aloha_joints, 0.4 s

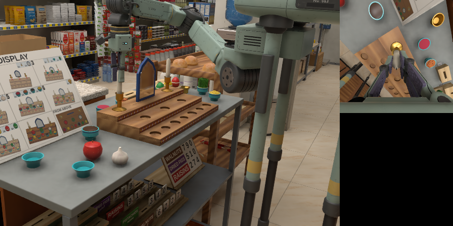R joints 35 114 -72 110 -61 98 21, 598 186 183, -1 0 -100, 87 -50 0, 16. Torso joints 611. Base. Camera -164 1206 475, 45 -83 -31, -87 -49 5
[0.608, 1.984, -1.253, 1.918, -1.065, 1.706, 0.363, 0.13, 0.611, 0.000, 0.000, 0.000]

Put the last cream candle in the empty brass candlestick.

[0.609, 1.979, -1.258, 1.924, -1.071, 1.700, 0.365, 0.09, 0.611, 0.000, 0.000, 0.000]
